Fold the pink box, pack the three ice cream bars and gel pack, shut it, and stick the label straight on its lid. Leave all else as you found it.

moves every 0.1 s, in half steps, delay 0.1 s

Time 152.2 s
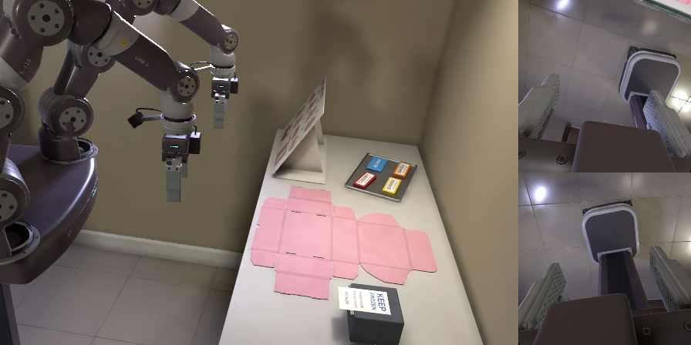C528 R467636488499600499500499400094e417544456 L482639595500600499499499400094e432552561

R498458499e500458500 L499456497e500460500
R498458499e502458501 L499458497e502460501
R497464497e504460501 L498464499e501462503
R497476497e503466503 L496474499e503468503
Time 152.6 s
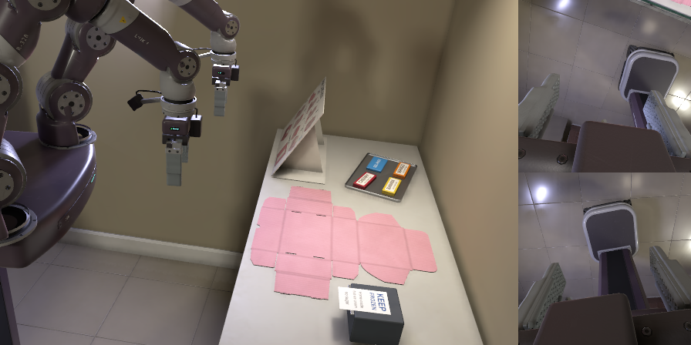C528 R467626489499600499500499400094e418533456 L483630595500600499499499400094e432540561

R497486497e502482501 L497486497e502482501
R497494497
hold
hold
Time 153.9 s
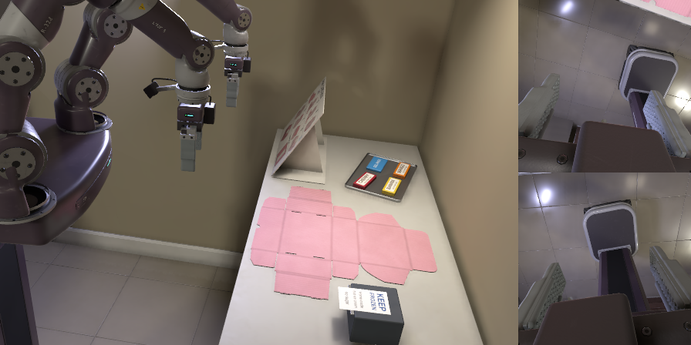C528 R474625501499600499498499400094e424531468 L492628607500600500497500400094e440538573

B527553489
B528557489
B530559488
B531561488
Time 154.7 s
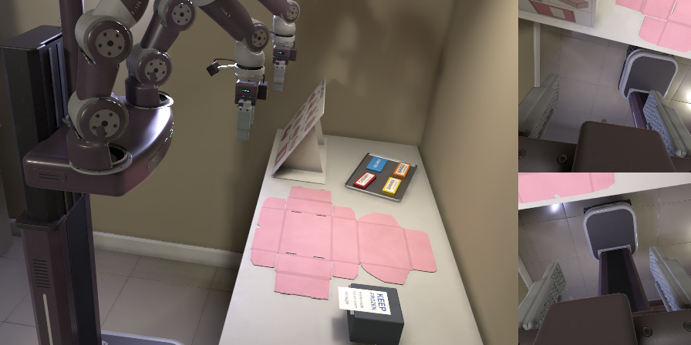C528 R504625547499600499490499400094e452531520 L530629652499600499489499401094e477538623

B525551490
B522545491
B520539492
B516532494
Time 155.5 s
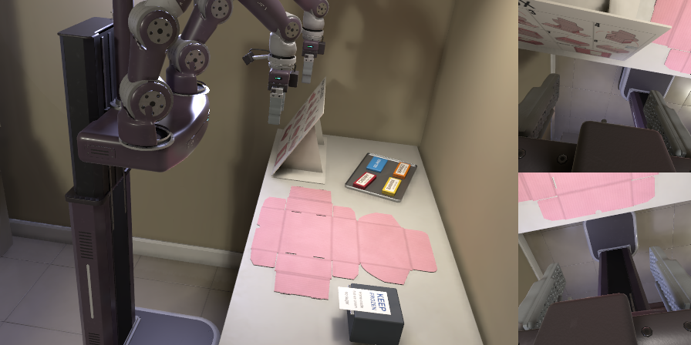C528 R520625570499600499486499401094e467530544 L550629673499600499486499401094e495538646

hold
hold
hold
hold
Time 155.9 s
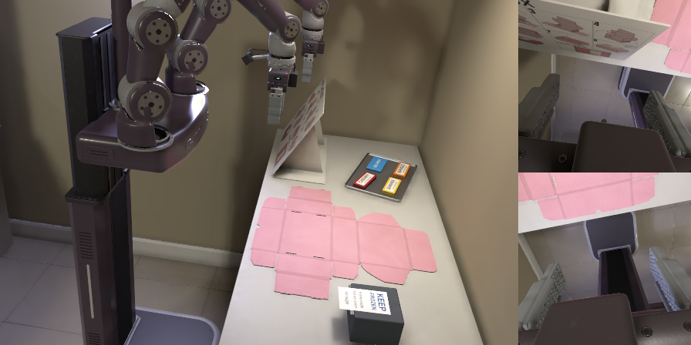C528 R520625570499600499486499401094e467531545 L550628673500600500486499401094e496538647

hold
hold
hold
hold
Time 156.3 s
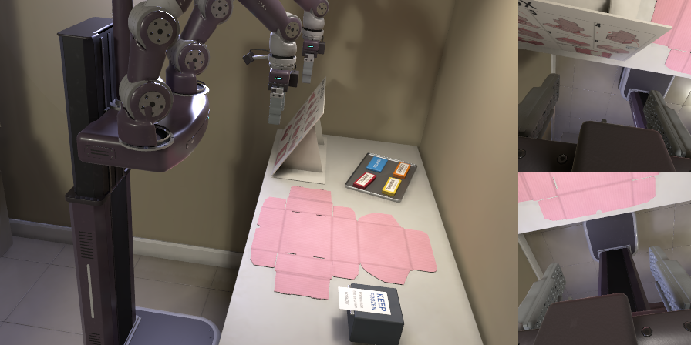C528 R520625570499600499486499401094e468531545 L550628673500600499486499401094e496538647

R513520486504500489500 L510502463506500487500
R527542472510500477500 L526508431511500473497
R530550465511500471500 L529506416510498467500
R530548465509500471496 L527506413508498465500
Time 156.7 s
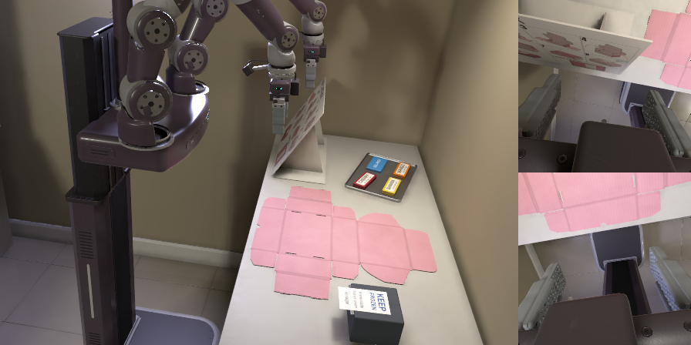C528 R524631567509599504487505401094e468531544 L554630664512599505486506401091e494536642

R532548467507498469500 L527508417505500462500
R534548469505500468500 L528508420501500462497
R532548469505500468500 L528508420497500461500
R532550469503500468500 L528508418495502459500
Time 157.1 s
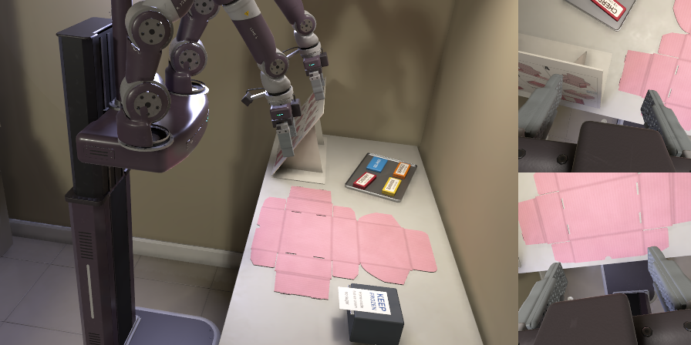C528 R532644559533594510490514402090e472535541 L561633644542591508491513401088e488532632

R532550465502502468500 L529508416493504460500
R532550465502502468496 L529510414490506462497
R533548463502502468500 L527516415490506466500
R532548465500502467500 L524526421489508470500
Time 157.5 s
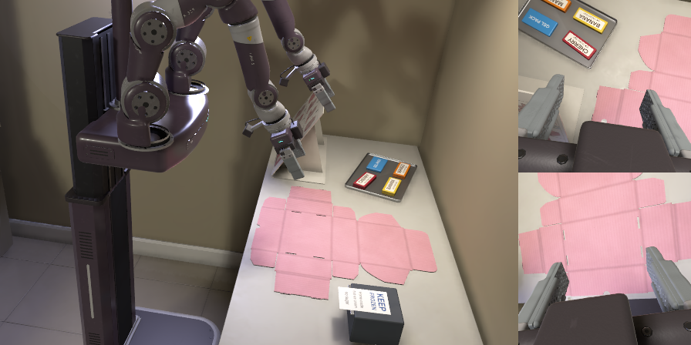C528 R540655552553584511492518402086e482543541 L568636627565576501491509401085e491535627

R532550467499504469500 L521546439489508480500
R532552467498504475500 L516566452490506488500
R534556467495504481500 L514582464492504497500
R536558468494504487500 L513592470493502503500
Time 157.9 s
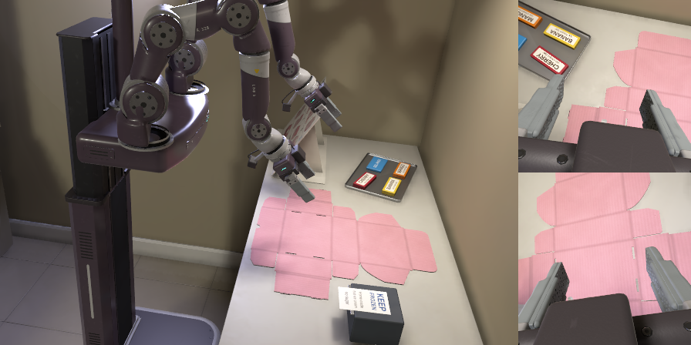C528 R547666546567574509493518402086e491553539 L572647617572569495488505401085e500542623

R538560468495504495500 L513598474495502505500
R538562466494504501500 L510600475495502505500
R538562466493504503500 L510598475495502507500
R538562466493504505500 L508598475495502507500
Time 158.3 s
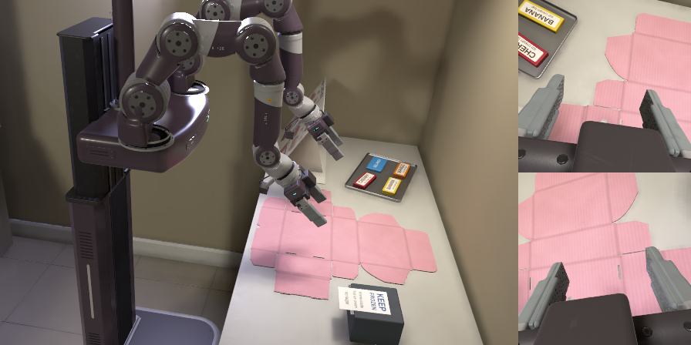C528 R556679539569573504491514401086e502568536 L576668612569572491487500401085e515559620

R540564466493504505500 L510598475495502505500
R540564466493504505500 L510598475495502505500
R540562466493504505500 L510598475495502507500
R538558470493504505500 L510592477495502507500
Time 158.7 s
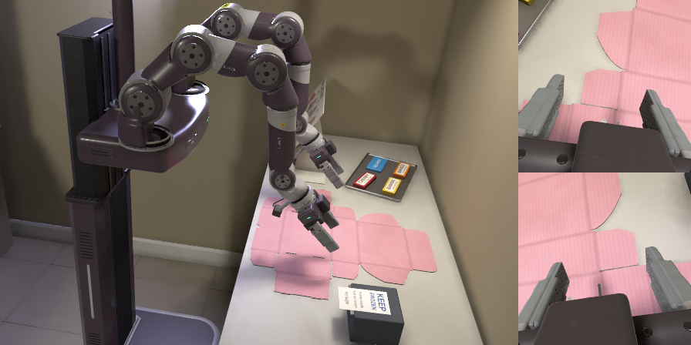C528 R565694532566576499488509401086e509581533 L579690606565575488486496401085e525578616

R521536481 L504556487
R503510492498502500500 L499516496
R496496499
L496498501
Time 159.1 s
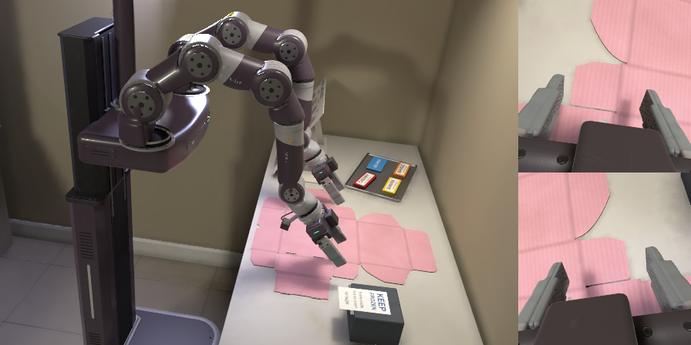C528 R569700528564576496486506401086e512589531 L580700604563576486485494401085e528589615

hold
hold
R520526501 L516526501500498500500
R536552502498498500500 L530550501
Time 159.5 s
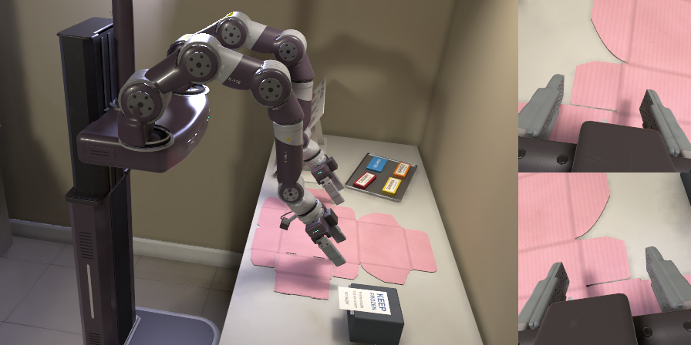C528 R570701529564576496486506401086e512590531 L581701604563576486486494401085e528589615

R534556502 L528552501502498500500
R524544500 L518540501
R510530502500498500500 L504528501
R500520500 L498518502
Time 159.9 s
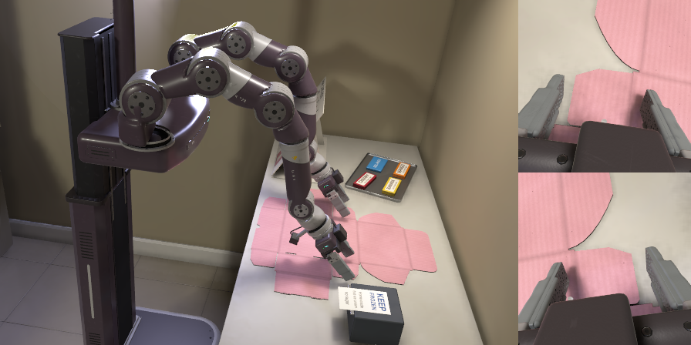C528 R577713529564577496487505401086e515604532 L586713604563577488487495401085e530602614

R496510499 L498508500
hold
hold
R501502508 L497502493
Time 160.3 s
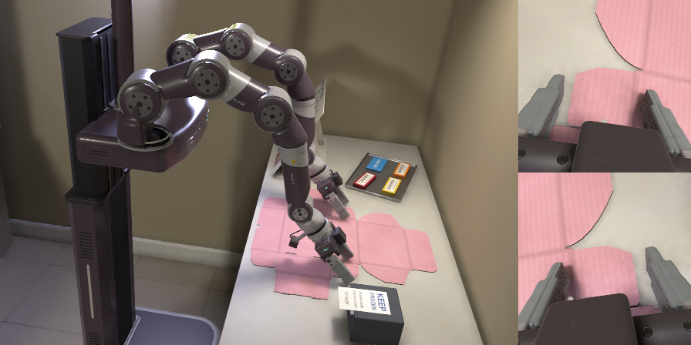C528 R577714529565576496487505401086e515605531 L586713604564576488487495401085e530603614

R502500514 L496502487
R501500518 L497500483
R501500516 L497500483
hold
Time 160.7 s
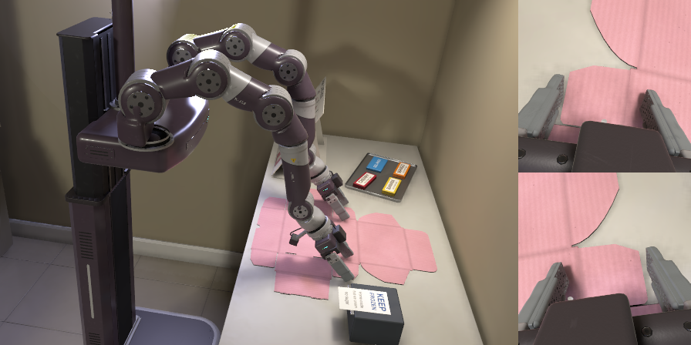C528 R577714531564577495487505401087e516605533 L586713602563577488487496401085e530603613

R501498504 L499498496
L499498496
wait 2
R501492506 L499492494
R500486510 L497486491
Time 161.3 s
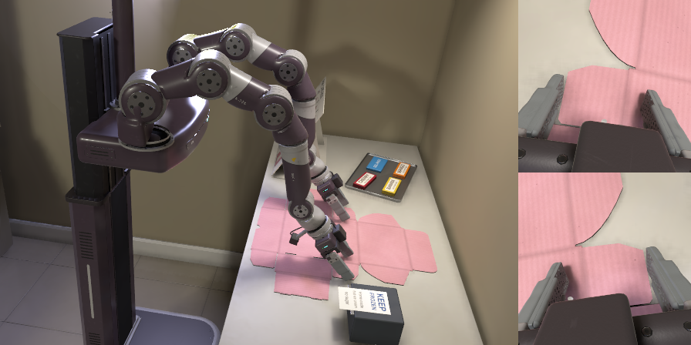C528 R577714532564577495487505401087e516605534 L586713601563577488487495401086e530603612

R500480510 L498480489
R500476512502500498497 L498476489
R500472514 L496472485
R501472516502498500500 L495472483
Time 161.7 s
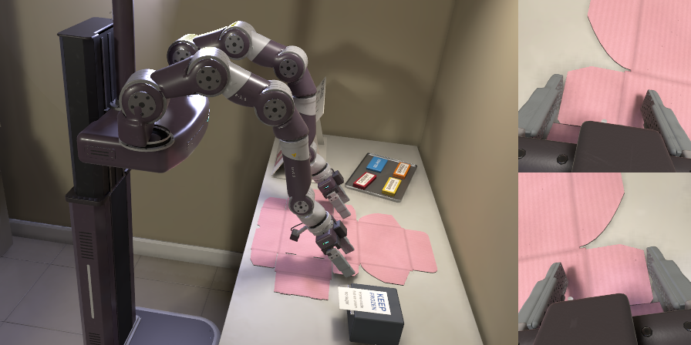C528 R577711532564576494486504401088e515601535 L586710601563577489487496401088e529599611

R502472521 L496474479
R502474523 L496476477
R504476525 L497478473
R502482523 L496482475
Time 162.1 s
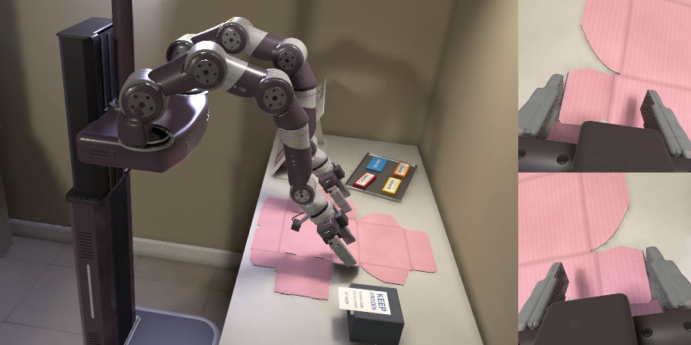C528 R578704535564577494486503401087e515596537 L585703598564577489488497401087e528594609

R501490508 L499490492
R498500489506498499500 L502500511
R497520471508498499500 L503522529492500501500
R494540462509500497500 L502542537490500500500
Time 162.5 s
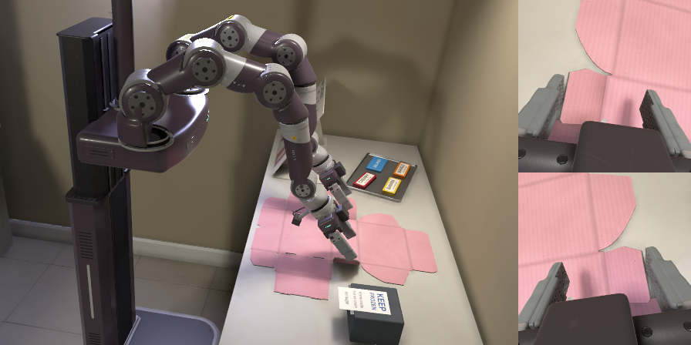C528 R578702536564577495487505401085e514593537 L586701597563577488487496401085e528591609

R493548472511500498500 L500546526490500500500
R496540489511500498500 L496540511490500500500
R497520506511500498500 L495520495488500500500
R499498516514500498500 L495498485486500502500
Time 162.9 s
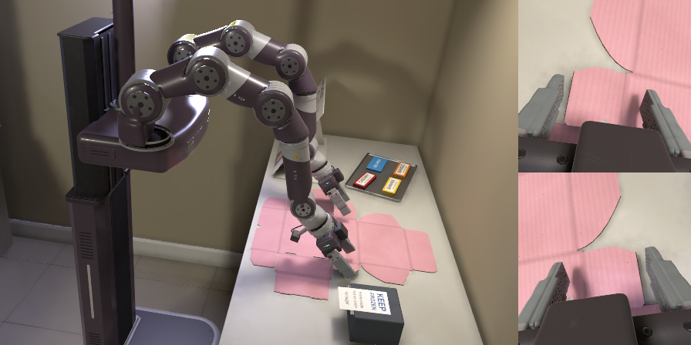C528 R577712530565576501487512402085e515602530 L586711602563576483487488401085e530601615

R499476516521500498500 L497476483479500502500
R500460514527500495500 L496460485473500503500
R501454520529498495500 L496454479471502505500
R501456527529498497479 L494456475473502503480
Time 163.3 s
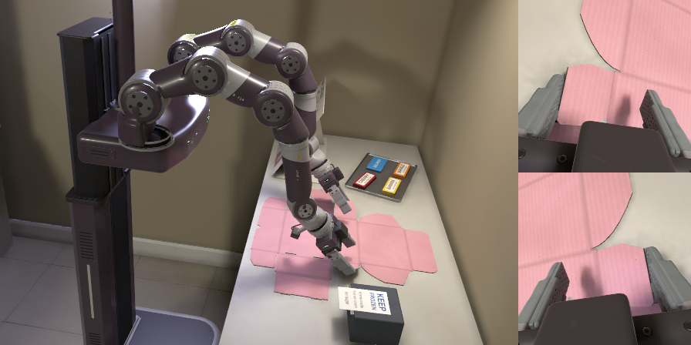C528 R578708534567574512487527404086e515600528 L586707599561574472488473404085e530598618

R503466529521500498500 L497464471479500502500
R501480531513500498469 L495478469486500502463
R502494535 L494496464
R505508541502498498492 L495508459498502500492
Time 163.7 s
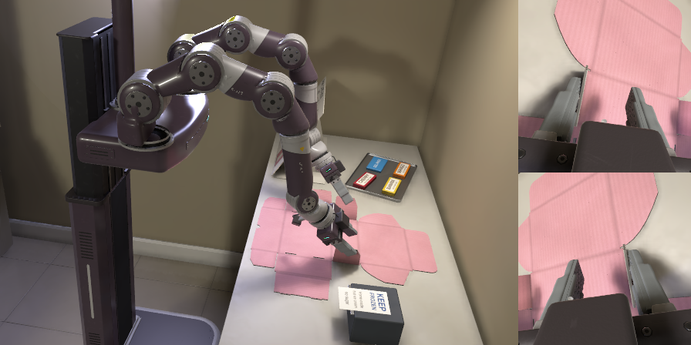C528 R578700540568570523488542410038e515595529 L585699592559570460489458410038e530594617

R504522545 L493520456
R504530545 L491530456
R502536535 L492538466
R500536522 L494536477
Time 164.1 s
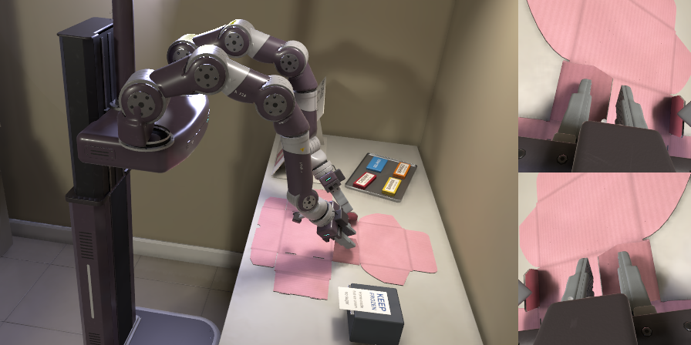C528 R580705549568569524488542410030e516600534 L584704584559570460488458410030e530598612

R498524510 L496524489
R494506501 L496506499
R482472487496500501500 L487472516504500499500
R468442476489500502508 L474442532511500498508
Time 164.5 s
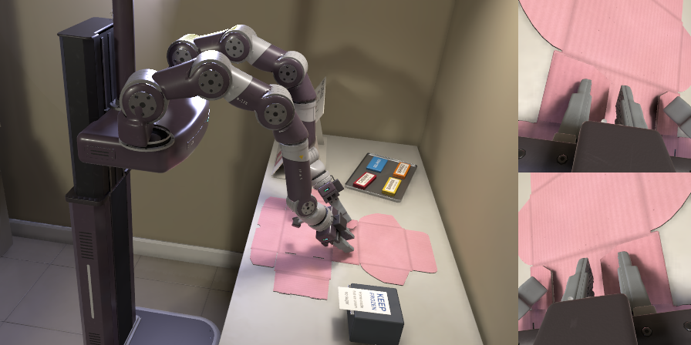C528 R580710552568569524489542410030e516605536 L583709581559570459488458410030e529603609

R448432473484500501500 L458432541517500497500
R432440472481500503514 L443440545518500499511
R422456472481500507500 L431456545520500501500
R417474473482498513514 L425472544521502506515
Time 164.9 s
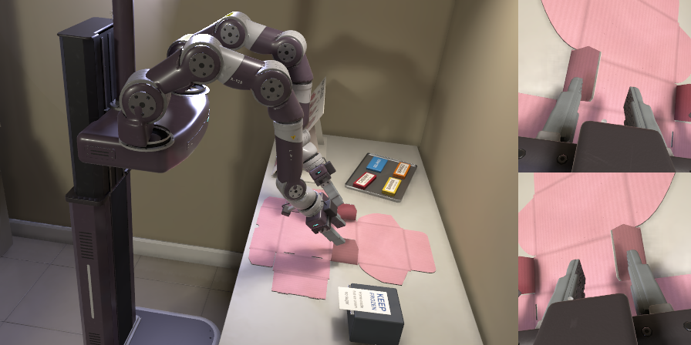C528 R569697546567572517488532406048e512589535 L575697589560573467487468406048e526587612

R411496474484496522500 L419496545522502516500
R407516476485496528514 L413516546520504524514
R402528477487496530500 L411526545520506528500
R402532479488496532509 L411530545519504530508
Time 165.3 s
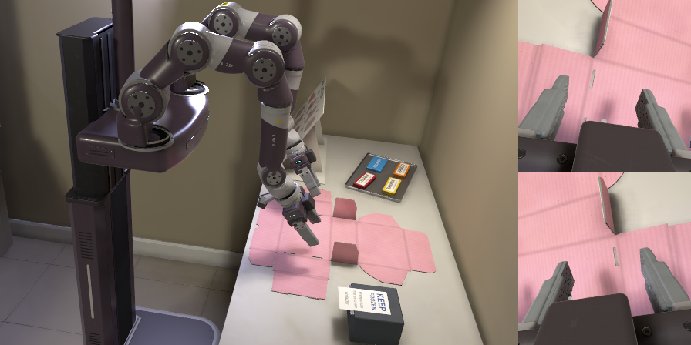C528 R548697540553584508487517402076e507579535 L555696600550584479487483402077e523578614

R408536480491496529500e496498497 L416536542518504525500e509510508
R416542481492496523500 L422542537515504521500e513526504
R427550485491498515500 L434548529512500512500
R443552492493500507500 L448552521508500503500
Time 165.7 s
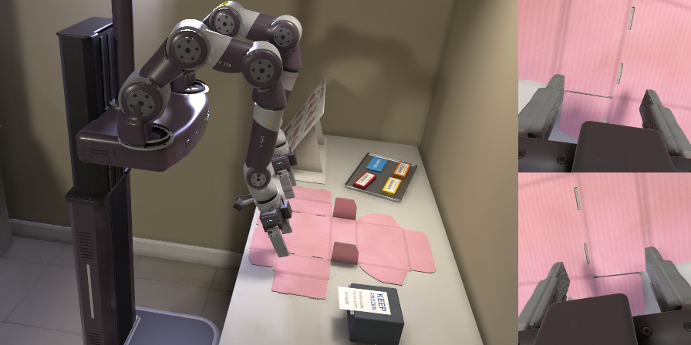C528 R531704536537593504487509401085e507581534 L539703608535593487487491401085e524581615

R468540497 L470540511504500501500
R490526500498500500500 L487526502
R497518504 L494516497
R499512506 L497512495
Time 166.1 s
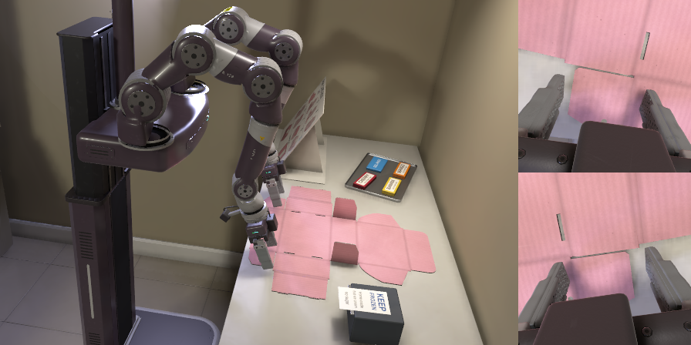C528 R523713535535594501487506401085e508590535 L533712611533594490487494401085e525591615

R497508506 L499508494
R499506508 L497506491
R500506512 L498504489
R501506516 L496504487
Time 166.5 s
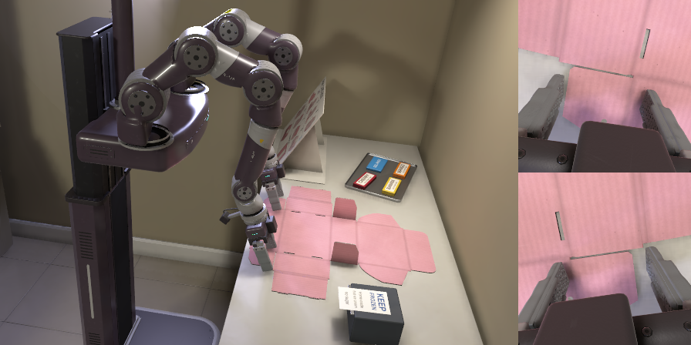C528 R523715536535594500487504401086e508592537 L532714610533594491487495401086e525593613

R503504519 L498502486
R503504517 L498502486
R502504511 L498502487
R502502511
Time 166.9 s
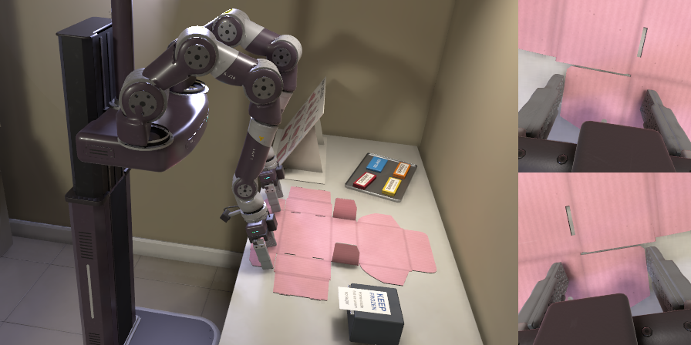C528 R523715538534594498487503401087e508592540 L532714608533594492488496401087e525593610

L499500492
hold
L499500492494502499507
hold
hold
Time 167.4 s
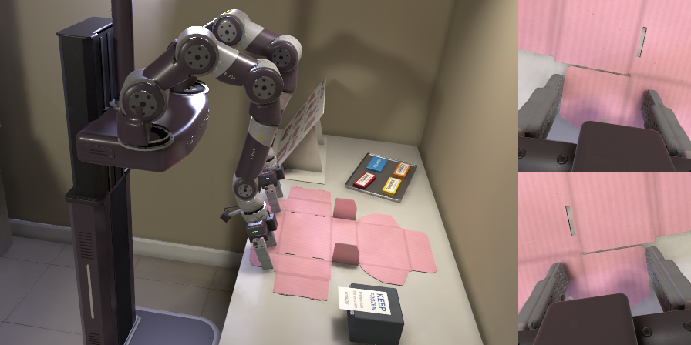C528 R523715538534594498487503401088e508592540 L532714608533594493487497401088e524593610

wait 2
R499496506 L498492487
R497488504 L496486485
R499478506504500499507 L496478485
R500474510 L496474485
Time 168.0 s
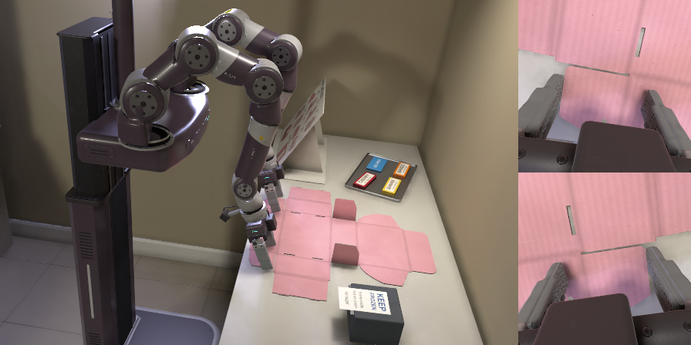C528 R523714538534594499487503401088e508591539 L532713607533594492487497401088e524591609

R502474514 L496474485
R503472517 L497474483
R504472521506500499500 L499474480
R506474523 L498476475
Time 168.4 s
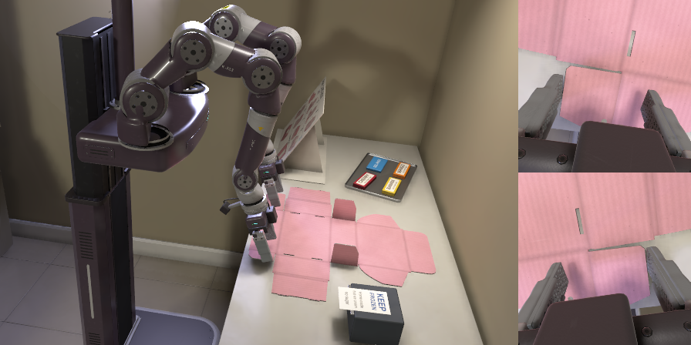C528 R523709539534594498487502401088e507585541 L531707606534594493487497401088e522585607

R506478525 L499476473
R506480525 L498480475
R501486506 L501488492
R497496483 L502496514
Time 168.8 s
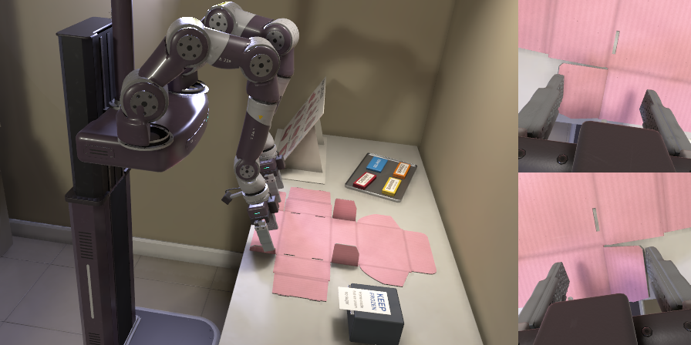C528 R524703544535594500487505401085e505579543 L531702601533594491487495401085e520580604

R493520468504500499500 L502518533496500501500
R492542462508500499500 L501542539492500501500
R495548473509500497500 L501550527492500501500
R498540489509500497500 L498542510492500501500
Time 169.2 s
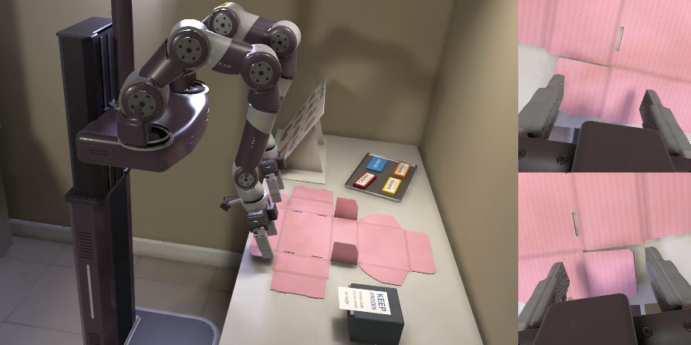C528 R523708538535594503487508401085e507584536 L532706607533594488487492401085e523585612

R499520506511500498500 L495520495490500500500
R499498516514500498500 L495498483486498502500
R499476518521500498500 L495476481477498502500
R500462514527500497500 L496460485471500503500
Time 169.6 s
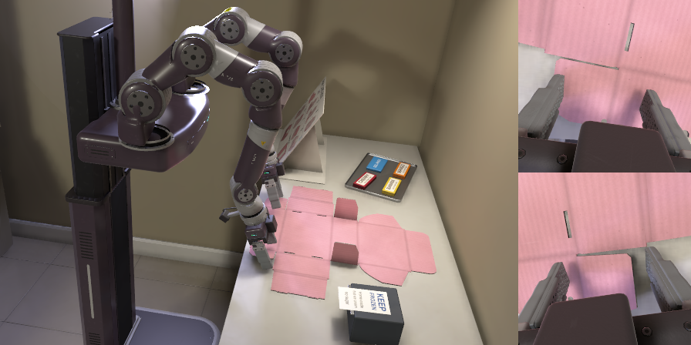C528 R523712539536592513487519403085e508589530 L531711606532592478488481403085e525590619

R501456518531500495500 L497454481471502503500
R503456527529500495480 L494456475473502503480
R503464529521498497500 L495464471479500503500
R503476531513498498460 L495476469486500502460
